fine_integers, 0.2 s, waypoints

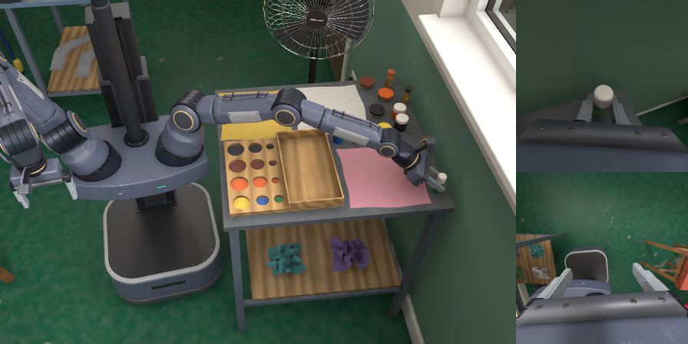R 396 -203 217, 0 0 -100, 0 -100 0, 110. L 461 907 37, 40 71 -58, 87 -49 0, 27. Base. Camera 1289 149 1238, -64 14 -76, 23 97 -1
39584,-20310,21651,31408,3,-33,11000,46142,90654,3707,-21129,-12338,-10910,2721,0,0,0

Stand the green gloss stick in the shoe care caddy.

39586,-20291,21654,31418,3,-16,11000,46064,90413,4584,-21151,-12329,-10851,2379,-3,3,-6
